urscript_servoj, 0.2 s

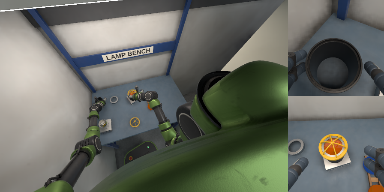R joints 6 -13 119 43 -66 71, 542 -200 232, 72 -9 -69, -13 -99 0, 92, tips 0 -55 145, 12 54 146, -12 54 146. L joints -6 24 44 68 -29 37, 746 132 62, 74 14 -65, 19 -98 0, 94, tips 0 56 145, 12 -55 147, -12 -55 146. Torso joints 781. Base. Camera 94 -34 953, 46 -26 -85, -49 -87 0
servoj([0.0968, -0.2276, 2.0774, 0.7525, -1.1505, 1.2364]) # right
rq_move(70) # right
set_thumb([0.000, -0.055, 0.145]) # right
set_index([0.012, 0.054, 0.146]) # right
set_middle([-0.012, 0.054, 0.146]) # right
servoj([-0.1053, 0.4133, 0.7645, 1.1924, -0.5020, 0.6383]) # left
rq_move(65) # left
set_thumb([0.000, 0.056, 0.145]) # left
set_index([0.012, -0.055, 0.147]) # left
set_middle([-0.012, -0.055, 0.146]) # left
set_torso([0.781])
set_base([0.000, 0.000, 0.0000])

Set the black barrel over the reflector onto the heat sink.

servoj([0.0972, -0.2287, 2.0785, 0.7529, -1.1506, 1.2359]) # right
rq_move(69) # right
servoj([-0.1041, 0.4254, 0.7250, 1.2379, -0.4937, 0.5862]) # left
set_base([0.000, 0.000, -0.0001])
